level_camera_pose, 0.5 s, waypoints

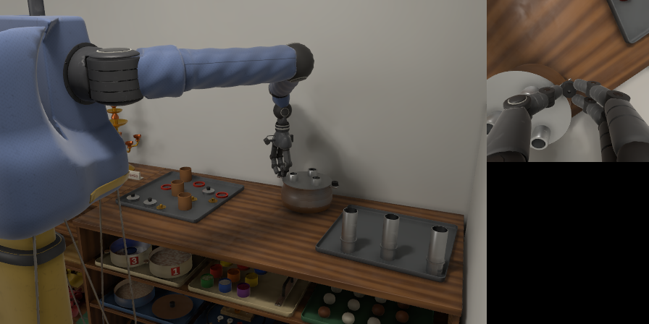R 160 686 1898, 1 100 2, -38 -2 93, 18, tips 0 -21 176, 15 19 178, -15 19 178. Base. Camera 823, 0 32 95, 100 1 0
R540672724501600502462498593018t500500500i500500500m500500500 B500500500

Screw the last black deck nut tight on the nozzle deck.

R540672724501600502479498598000t500529486i500478491m500478491
